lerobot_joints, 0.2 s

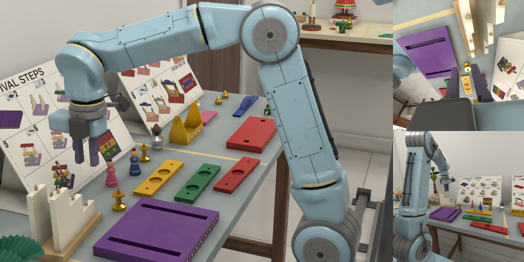R joints 2 14 20 94 -30 87 -96, 496 111 174, 0 0 -100, 100 -1 0, 22. Torso joints 323. Camera -41 933 617, 34 -86 -37, -93 -37 0
{"j1.pos": 1.9, "j2.pos": 13.6, "j3.pos": 20.1, "j4.pos": 93.6, "j5.pos": -30.4, "j6.pos": 87.5, "j7.pos": -95.8, "grip.pos": 30, "t1.pos": 322.5}

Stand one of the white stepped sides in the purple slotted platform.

{"j1.pos": -2.2, "j2.pos": 17.8, "j3.pos": 22.1, "j4.pos": 89.1, "j5.pos": -32.5, "j6.pos": 88.5, "j7.pos": -95.5, "grip.pos": 30, "t1.pos": 322.5}
